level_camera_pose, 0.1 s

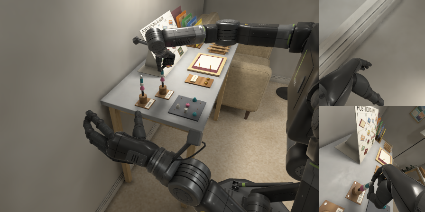R 8 516 900, -1 100 0, 44 0 90, 2, tips 17 35 106, 18 58 108, 6 45 63, -10 42 56, -22 42 51. L -110 327 360, -41 -5 91, 86 32 40, 96, tips 15 12 123, 21 -106 124, 4 -106 125, -13 -107 122, -28 -104 102. Base. Camera 662, -1 64 77, 100 2 0
R502629475499600500544500590002t500500500i500500500m500500500r500500500l500500500 L473582340459495591586532540096t500500500i500500500m500500500r500500500l500500500 B500500500

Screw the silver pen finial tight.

R502629475500600500561500579000t501501500i500499500m500499500l501499501
